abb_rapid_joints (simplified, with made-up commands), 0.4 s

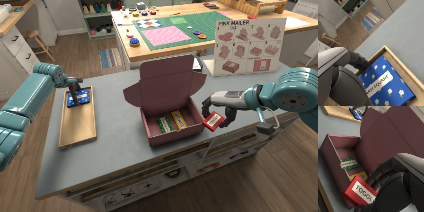R joints 46 54 -35 129 64 -75 12, 441 -180 953, 4 4 -100, 71 71 5, 40, tips 16 16 125, 21 71 125, 4 71 126. L joints 61 30 -29 51 28 -64 24, 674 409 832, -6 -2 -100, -94 -35 6, 96, tips 15 19 120, 21 -111 122, 4 -111 123. Torso joints 277. Base. Head 0 48. Camera 159 0 1330, 67 0 -74, 0 -100 0
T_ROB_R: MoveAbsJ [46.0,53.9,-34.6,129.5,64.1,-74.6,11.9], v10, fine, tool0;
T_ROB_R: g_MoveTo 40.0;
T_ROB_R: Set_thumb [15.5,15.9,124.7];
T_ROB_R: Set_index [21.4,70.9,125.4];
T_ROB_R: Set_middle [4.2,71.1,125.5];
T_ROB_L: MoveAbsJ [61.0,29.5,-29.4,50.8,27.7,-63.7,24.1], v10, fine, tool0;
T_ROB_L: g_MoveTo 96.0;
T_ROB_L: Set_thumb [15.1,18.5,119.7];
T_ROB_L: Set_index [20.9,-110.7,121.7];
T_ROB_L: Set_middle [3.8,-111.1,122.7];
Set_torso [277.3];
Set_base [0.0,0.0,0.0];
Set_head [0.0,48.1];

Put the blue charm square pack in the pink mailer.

T_ROB_R: g_MoveTo 25.1;
T_ROB_R: Set_thumb [16.3,27.5,123.5];
T_ROB_R: Set_index [21.1,64.1,124.2];
T_ROB_R: Set_middle [4.3,66.5,124.4];
T_ROB_L: MoveAbsJ [58.2,31.1,-28.9,56.5,27.4,-65.8,26.2], v60, fine, tool0;
T_ROB_L: Set_thumb [15.2,17.2,120.0];
T_ROB_L: Set_index [21.0,-109.9,121.6];
T_ROB_L: Set_middle [3.8,-110.6,122.9];
